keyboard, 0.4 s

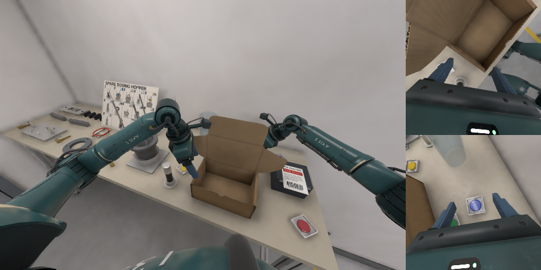R 223 426 482, -52 78 35, 56 0 83, 84. L -28 364 317, 30 95 2, 5 1 -100, 87. Base. Head 13 37. Camera 512, 0 60 80, 100 0 0

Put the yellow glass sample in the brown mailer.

L> a42 f22 w44 q15 j1 z14
